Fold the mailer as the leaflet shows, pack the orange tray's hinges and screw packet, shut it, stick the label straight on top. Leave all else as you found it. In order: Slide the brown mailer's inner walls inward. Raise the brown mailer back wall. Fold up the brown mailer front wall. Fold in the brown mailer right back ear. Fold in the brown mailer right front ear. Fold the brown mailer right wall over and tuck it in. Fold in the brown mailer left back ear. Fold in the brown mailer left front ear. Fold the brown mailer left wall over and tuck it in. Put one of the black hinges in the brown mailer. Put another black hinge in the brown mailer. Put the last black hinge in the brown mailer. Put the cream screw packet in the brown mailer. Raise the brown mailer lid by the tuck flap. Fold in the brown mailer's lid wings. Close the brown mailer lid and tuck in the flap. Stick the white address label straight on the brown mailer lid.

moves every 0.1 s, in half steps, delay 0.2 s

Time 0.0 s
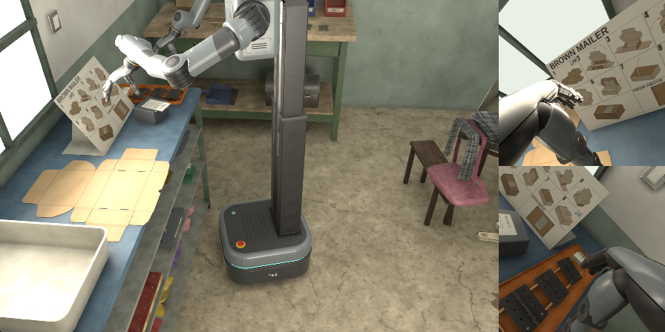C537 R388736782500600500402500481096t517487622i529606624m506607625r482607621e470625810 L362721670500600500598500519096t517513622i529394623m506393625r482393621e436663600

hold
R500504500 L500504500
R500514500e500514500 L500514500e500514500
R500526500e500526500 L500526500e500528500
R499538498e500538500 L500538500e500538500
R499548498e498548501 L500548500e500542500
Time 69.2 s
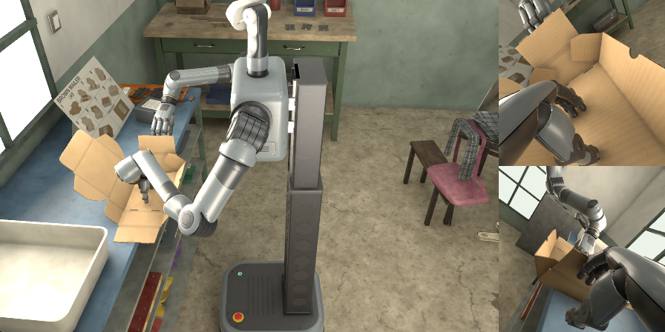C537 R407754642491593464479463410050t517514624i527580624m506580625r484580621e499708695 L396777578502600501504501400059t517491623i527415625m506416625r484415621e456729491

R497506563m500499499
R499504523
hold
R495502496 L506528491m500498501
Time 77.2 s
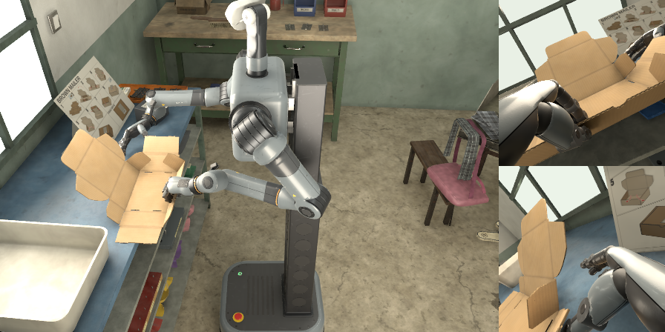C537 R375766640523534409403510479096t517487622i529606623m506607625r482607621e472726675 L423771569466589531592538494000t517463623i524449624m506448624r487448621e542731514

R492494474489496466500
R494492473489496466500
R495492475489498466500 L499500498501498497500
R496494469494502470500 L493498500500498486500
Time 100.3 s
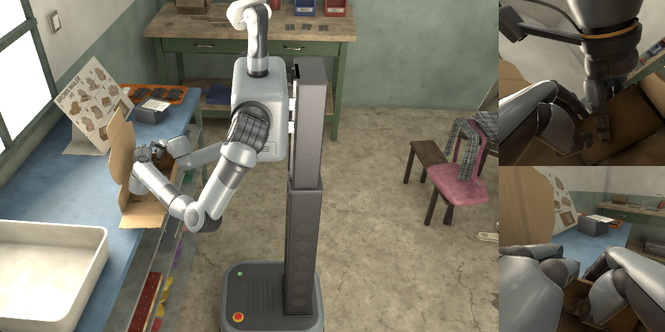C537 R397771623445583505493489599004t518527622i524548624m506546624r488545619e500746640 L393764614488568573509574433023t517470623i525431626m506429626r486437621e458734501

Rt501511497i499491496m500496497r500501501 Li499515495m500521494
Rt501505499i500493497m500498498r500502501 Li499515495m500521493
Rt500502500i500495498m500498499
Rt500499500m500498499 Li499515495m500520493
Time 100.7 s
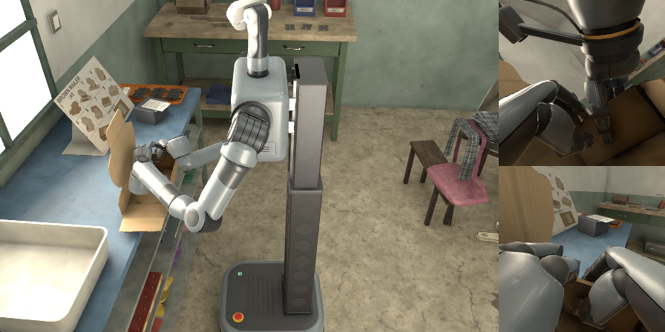C537 R397771623445583505493489599004t518526622i524548624m506546624r488546619e500746640 L393763614488567573509574433020t517470623i525434625m506432626r486437621e458734501

Rt500498501i500496499m500499500 Lm500520493
Rt500498500m500498499r500501500 Lm500520493
Rt500498500i500497499 Lm500519493
Rt499498501i500497499m500499500
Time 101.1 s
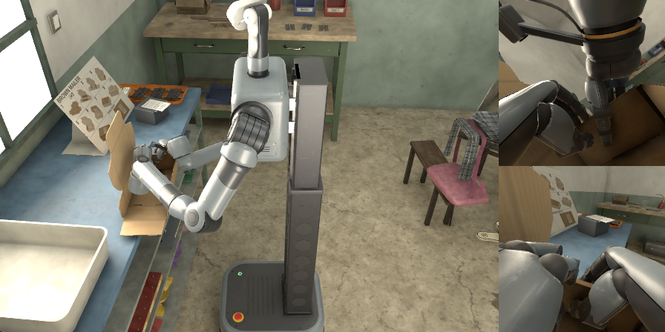C537 R397770622445583505493489599008t518524623i524548624m506547624r487547620e500746640 L393763614488567573510574433017t517470623i525437624m506436625r486437621e458734500

Rt499498501r500501501 Li499512497m500517493
Rt500498500
Ri500498499 Li499511497m500516493
Rt500499500m500499499 Lm500498500
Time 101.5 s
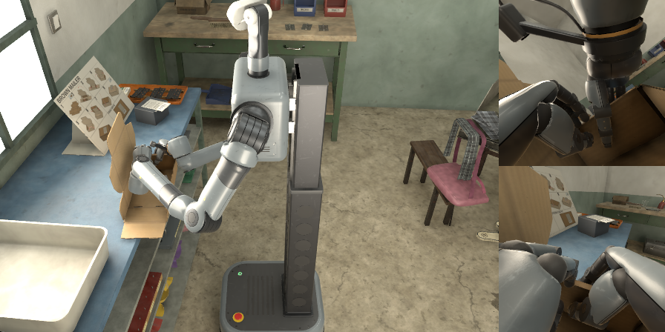C537 R397770622445583505493489599010t517521623i524548624m506547625r487548620e501746640 L393763614488567573510574433015t517470623i525438624m506438625r486437621e458734500

R496502501500500500500t500499500 L496502501500500500500i498520495m500486505
Rr500499500 Li498521494m500485505
R497502499 Li499517494m500491503
Li499512496m500496502
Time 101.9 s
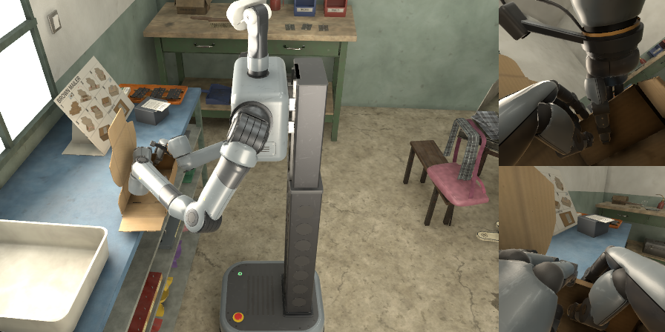C537 R397770623445583505494489599009t517520623i523545623m506546624r487549621e501746640 L392763614489567574510575434012t517470623i525439624m506443622r486437621e459735501

Li499510496
L497522499i499509497
L497542499494500502500i499508497
L497556499492498503500
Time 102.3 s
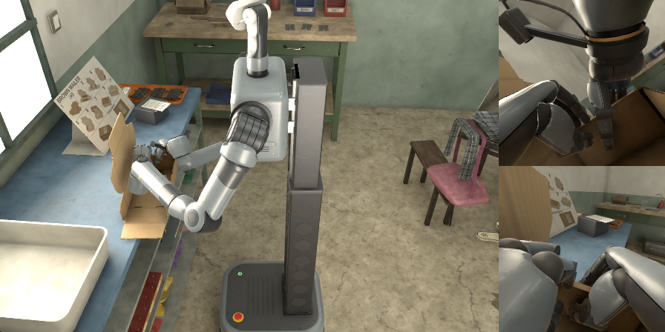C537 R397770623445583505494489599010t517519623i523544623m506546624r487548621e501746640 L392762614489567574510574434014t517470623i525441624m506437625r486437621e458734501

L498552497491498501500i499510497
L498544497i499515496m500507498
R494504502 L493502504500500500500m500510497
Li498518494m500512496
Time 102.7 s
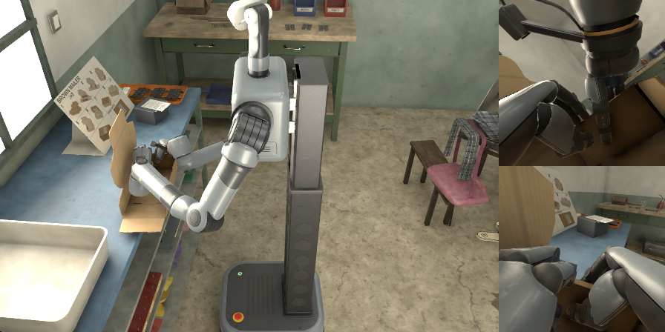C537 R397770623445583506494489599011t517520623i523547624m506546624r487548621e501745640 L393764613488566574509575434023t517470623i525432626m506429627r486437621e460735502

R497502502 Li499514495
Ri500502501 Li499510496m500499500
Li499508497
L497522499494500499500i499507497m500497501
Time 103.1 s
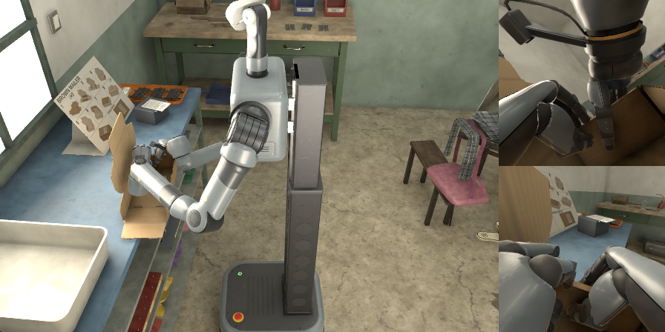C537 R397771623445583505493489599010t517519623i523544622m506546624r487548621e501746640 L392762614488565575509576436013t517470623i525441623m506440623r486437621e460736502

L501542497492498498500i499506498
Ri500504501m500504500r500503500 L502552499489498498500
Ri500499499m500500501r500499500 L502546499i499513497
Rm500499500r500499500 L497502502500500500500i498520495
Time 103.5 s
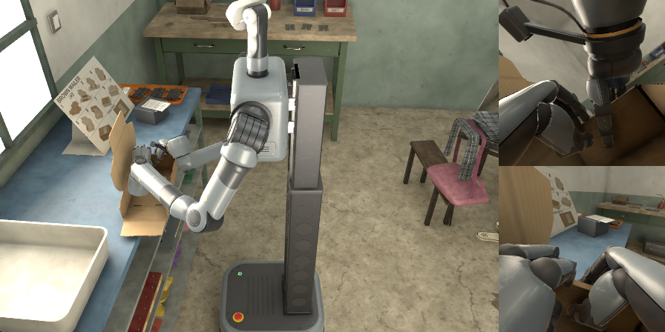C537 R397770623445583506494489599011t517519623i523547624m506546624r487548621e501745641 L392764614488566574509575435018t517470623i525434625m506437624r486437621e460735502

R496502501r500499500 Li498524494
Rr500499500 Li498520494
Ri500502501
hold
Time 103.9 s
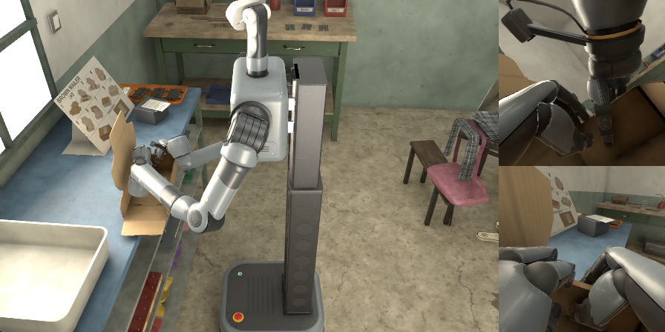C537 R397771624445583505493489599010t517519623i523544623m506546624r487548621e501746641 L392763614488565575510576436016t517470623i525438624m506437624r486437621e460736502

hold
L498534501493500500500i499511496
L500552500488500501500
L502554499i499513496
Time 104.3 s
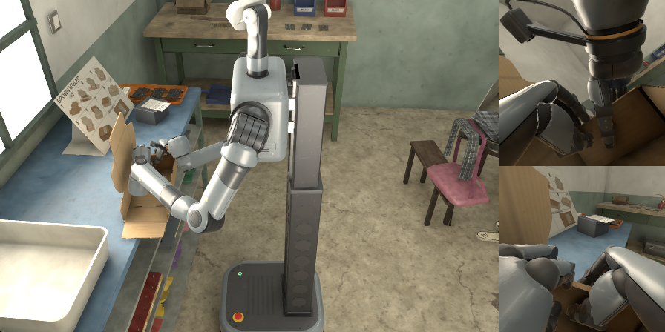C537 R397771624445583505493489599011t517519623i523546623m506546624r487547621e501746641 L392763614488565575510576436015t517470623i525439624m506437624r486437621e460736502

L497494502502500499500i498521494
Li498527493
Ri500502500m500504500r500504500 Li498520493
Ri500499500m500499500r500500499 L499510498i499512495
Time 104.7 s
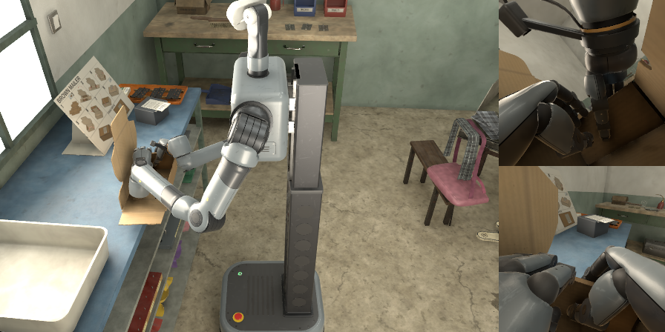C537 R397771624445583505494489599011t517519623i524548624m506546624r487547621e501746641 L392764614488565575510576436018t517470623i525434625m506437624r486437621e461736503

Ri500503500m500503500r500503500 Li499510496
Rt500505499i500498499m500497499r500499500 L498496494i499508497
Rt501514498i499493497m500495498r500499499 L500466486i499507497
Rt502524494i499486494m500492496r500497499 L502448467496500501500i500497501e488476447
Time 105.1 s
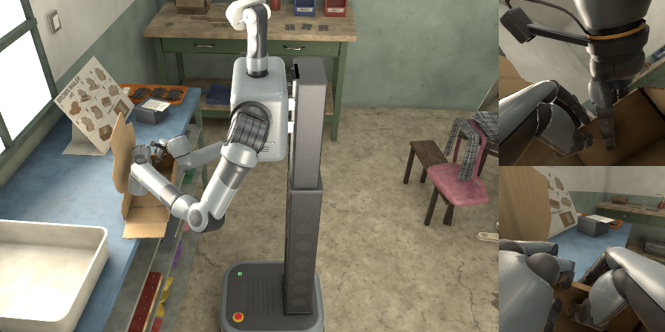C537 R397771624445583505493489599011t517519623i523546623m506547624r487549621e501746641 L392762615488564576510577436014t517470623i524443623m506437624r486437621e460736503

Rt502526492i499484492m500493496r500496498 L505466436493500500500i501489504e499472431
Rt502522494i499485493r500498499 L505486412490500500500i501488504e516476431
Rt501516496i499488494m500496498 L505496405489500498500e527478436
Rt502519494i499487493m500495497 L505498405492502498500e531480443
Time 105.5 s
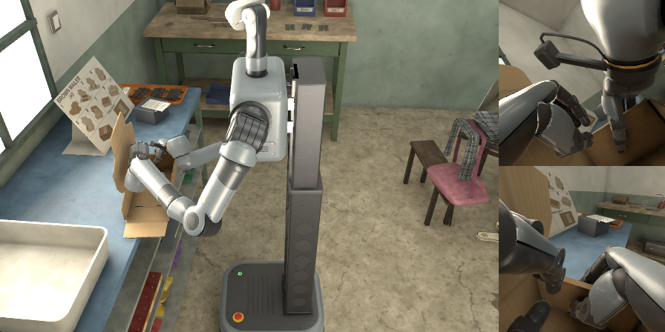C537 R396771624445583505494489599004t517524623i523545623m506545623r488546619e501746641 L392755604488568572510573433014t517470623i525442623m506437624r486437621e461731489

R500500500t502523493i499486493m500494497 L506500406e538486450
Rt502524493i499485492 L510500404e543488454
Rt502518495i499487493m500495497 L510500404
Rt501514497i499489495m500496498r500501501 L510500404
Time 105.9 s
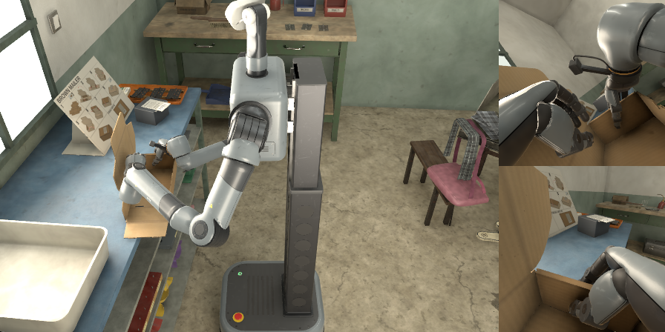C537 R396771624445583505493489599004t517524622i523545623m506545623r488546619e501745641 L393754585488572569511570429016t517470623i525437625m506437624r486437621e467728479

L513500404
L517498411494502499500
Rt502516496r500499500 L527494422483504497500e526456453
Rt502518495m500496497 L535492430476508497500e519442446
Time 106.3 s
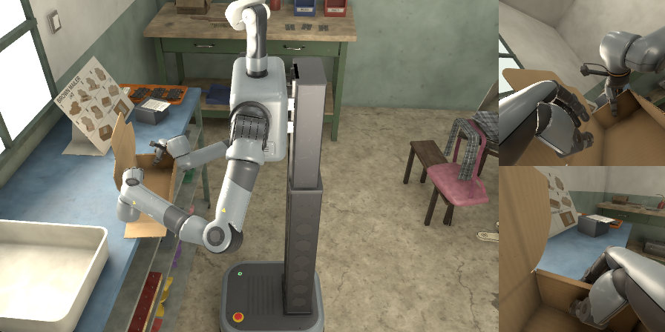C537 R396771624445583505494489599005t517524623i523545623m506544623r487547620e501746641 L396754561489572568511569429016t517470623i525437625m506437624r486437621e479723469

Rt502521494i499488494m500495497 L541490439471510496500
Rt502516496i499490495m500497498 L544488441468510495500
Rr500499500 L546488443468510495500
Rm500496498 L537490455474508498500
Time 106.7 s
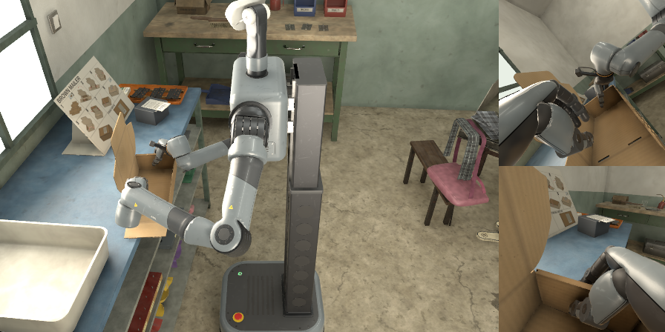C537 R396771624445583505493489599004t517524623i523545623m506544623r488546620e501746641 L404752546494584554508554416016t517470623i525437625m506437624r486437621e483709457

L519496478487504499500
hold
hold
hold
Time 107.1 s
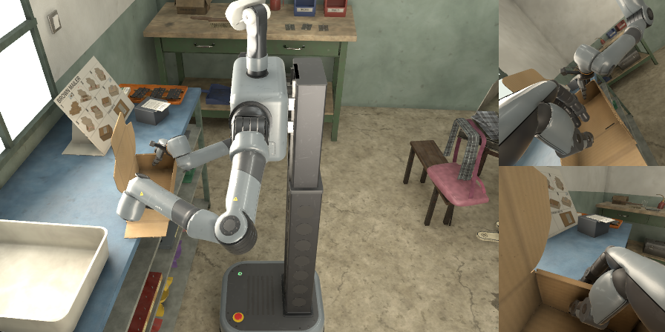C537 R396771624445583505493489599005t517524623i523545623m506545624r488545620e501746641 L411751538497591541505541409016t517470623i525437625m506437624r486437621e486702453

hold
hold
R502498499
hold
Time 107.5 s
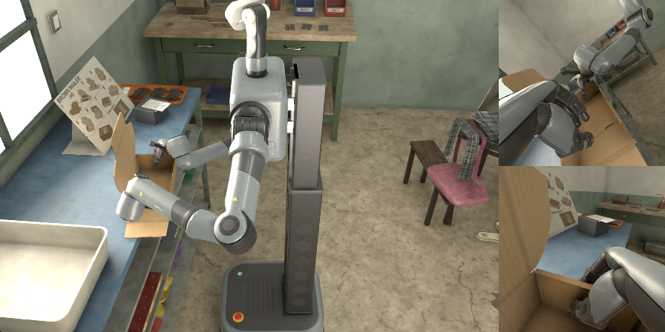C537 R396771624445583505493489599005t517524623i523545623m506545624r488545620e501746641 L411751538497591541505541409016t517470623i525437625m506437624r486437621e486702453

hold
hold
Le507522510
Le517550522
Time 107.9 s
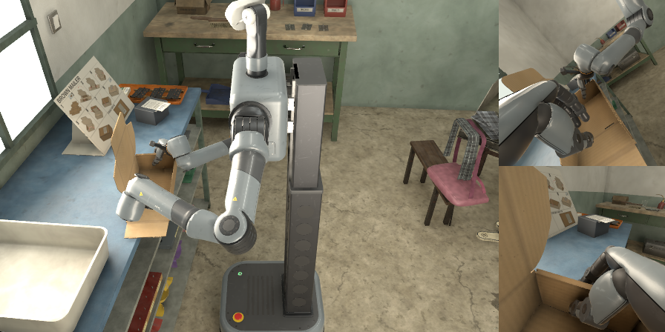C537 R396770624445583505493489599005t517524623i523545623m506545624r488545620e501746641 L411751538497591541505541409016t517470623i525437625m506437624r486437621e486702453

Le521562531
L499500498e521564539
Le520566544
L500500500e516564549
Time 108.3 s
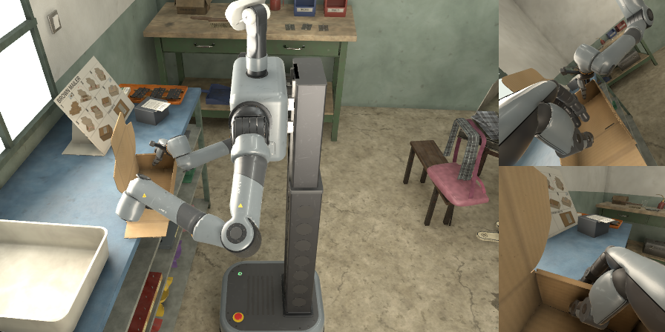C537 R397770624445583505493489599005t517524623i523545623m506545624r488545620e501746641 L411751538497591541504541409016t517470623i525437625m506437624r486437621e489711457

Le514562553
Le512558560
L500500500e508548555
Le502526532
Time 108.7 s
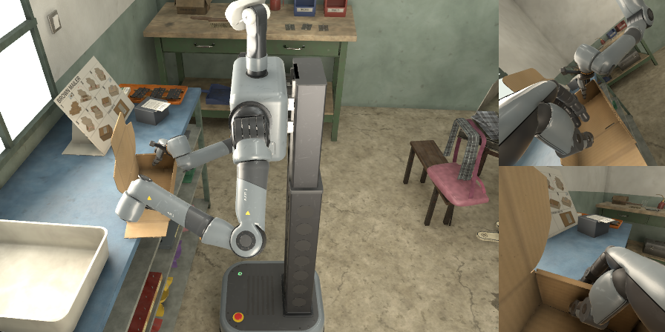C537 R397770624445583505493489599005t517524623i523545623m506545624r488545620e501746641 L411751538497591541504541409016t517470623i525437625m506437624r486437621e493725468

L500500500
hold
hold
hold
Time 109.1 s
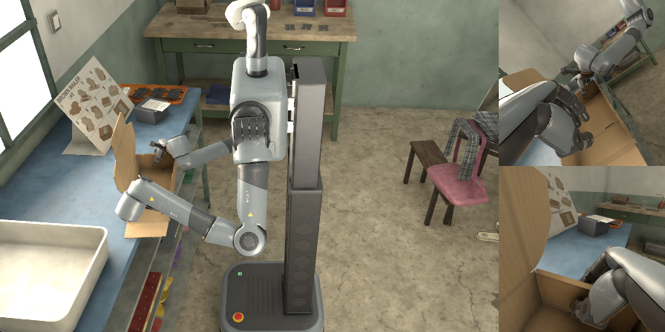C537 R396770624445583505493489599005t517524623i523545623m506545624r488545620e501746641 L411751538497591541504541409016t517470623i525437625m506437624r486437621e494732476

Rt501509498i499494497m500497498 Lt500497500i500503500m500503500r500503500
R499498498t500502500i500499500m500499500 Lt500495499i500503499m500501500
R499498496497496499500t500499500i500501500m500501500r500501500 Lt500499500i500502500r500501500
R501498494494492499500t500499500i500501500m500502500r500502500 Lt500498500i500502500m500501500r500501500
R502498496494492499500t500498500i500504501m500503500r500503500 Lt501491497i500505498m500503499
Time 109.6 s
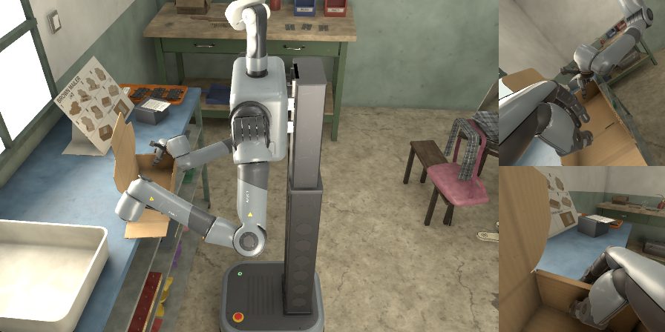C537 R396770623445583505493490599006t517523623i523546623m506545624r488545620e501746640 L411751538497591541504541409011t517467623i525440624m506438624r486439621e494731475

R502496496494492502500i500504500m500503500r500503500 L496504498t500501500i500501500m500499500
R502492496494490502500t500495500i501511501m500511501r499507500 L474528486499498498500t500495499i500503499m500501500
R504486495494492502500t500491500i502521500m500519501r498522501 L449554474496494498500t499505502i500497501m500500501
R508464494492502510500i502519501m500522501r498521502 L431560477497490499500t500500501i500499500
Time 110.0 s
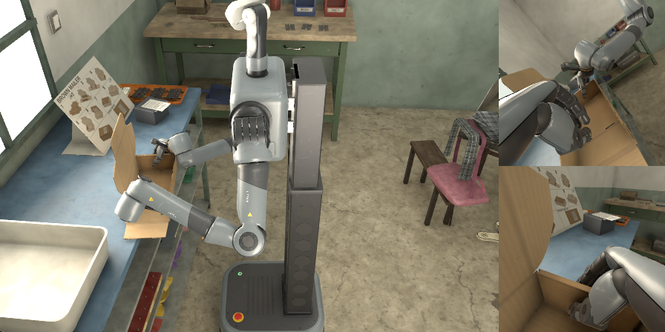C537 R397770622445583498487494599012t517521623i524550624m506548624r487548620e503745642 L409752537497591541504541409006t517464622i525442624m506439624r486439621e494731475

R514442495492512520500t500497500i501514500r499514501 L424554484497486499500t501494498i500503499m500503499
R515438494496512519500t500502501m500508500r499508500e511500495 L419546495496482501500t500502501i500499501m500501500
R514444493503506515500t500504501 L419536502496482501500i500498501m500499500
R506464491511496502500t500505500 L449520503498488501500
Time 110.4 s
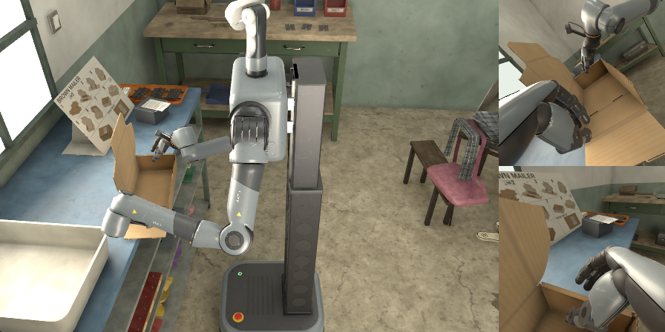C537 R399758620436576496491498600041t517514623i526571624m506572625r485570621e506745642 L392766532495592538514539409003t518461622i524443623m506441624r486440621e482733479

R498484489521484488500t500505500 L482506502498494501500m500499500
R495492489525480483500
R497496488524480482500
R497496488524480482500
